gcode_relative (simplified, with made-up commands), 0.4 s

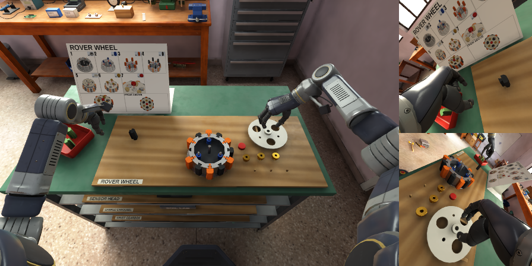R 584 -284 84, 0 1 -100, 0 100 1, 38, tips 15 20 125, 24 73 125, 6 73 125, -10 40 66, -21 39 59. L 552 370 104, 0 1 -100, -98 -22 0, 23, tips 15 -21 124, 15 -73 126, 6 -44 74, -10 -40 66, -21 -40 59. Base. Head 0 52. Camera 109 0 638, 61 0 -79, 0 -100 0

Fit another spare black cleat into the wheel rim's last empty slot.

T1 G91 G1 X0.1 Y-0.4 Z-0.1
T2 G91 G1 X14.2 Y-78.5 Z-2.8 A-0.1 B0.4 C-11.3 S23.1
